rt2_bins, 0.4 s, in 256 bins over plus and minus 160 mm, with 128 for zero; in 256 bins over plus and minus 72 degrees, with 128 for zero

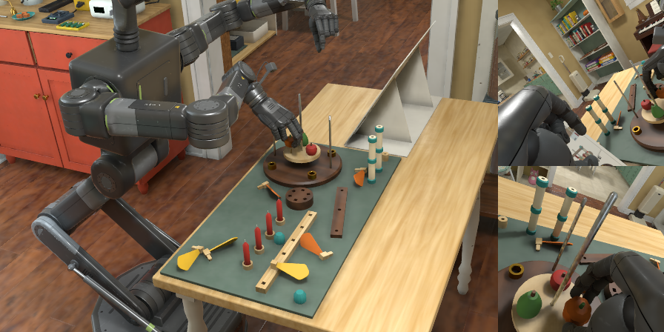R 431 139 107, 18 19 -97, 93 -36 10, 27, tips 16 25 124, 24 66 125, 5 67 125, -10 43 56, -22 42 51. L 402 452 260, 25 -46 -85, -55 66 -51, 15, tips 15 -26 124, 16 -68 125, 6 -44 74, -10 -40 66, -21 -39 60. Base. Camera 1084 -1247 955, -42 74 -52, 89 45 -8

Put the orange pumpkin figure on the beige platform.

0 128 128 126 129 128 128 222 127 127 128 128 128 128 128 128 128 128 128 128 128 128 128 128 128 128 128 128 128 217 128 128 128 128 128 128 128 128 128 128 128 128 128 128 128 128 128 128
